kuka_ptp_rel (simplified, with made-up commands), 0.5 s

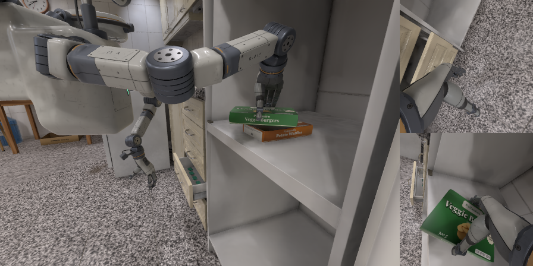R joints 78 20 -57 59 91 -81 -39, 544 -36 835, -6 2 -100, 28 96 1, 96, tips 15 -21 118, 21 115 119, 4 113 123, -12 115 116, -28 106 101. L joints 13 55 -114 107 -24 -56 108, 37 200 437, -40 8 -91, -90 14 41, 96, tips 15 12 123, 21 -106 124, 4 -106 125, -13 -107 122, -28 -104 102. Torso joints 401. Camera 378 -612 959, -4 95 -31, 100 3 -3

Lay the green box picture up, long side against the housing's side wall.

R: PTP_REL {A1 3.00, A2 -19.48, A3 -1.97, A4 -13.47, A5 3.35, A6 -5.95, A7 -16.68}
R: SET_thumb({thumb_x -0.4, thumb_y -1.0, thumb_z -1.0})
R: SET_index({index_x 0.0, index_y -1.2, index_z 0.0})
L: PTP_REL {A1 0.03, A2 0.08, A3 -0.02, A4 0.16, A5 0.02, A6 -0.06, A7 -0.05}
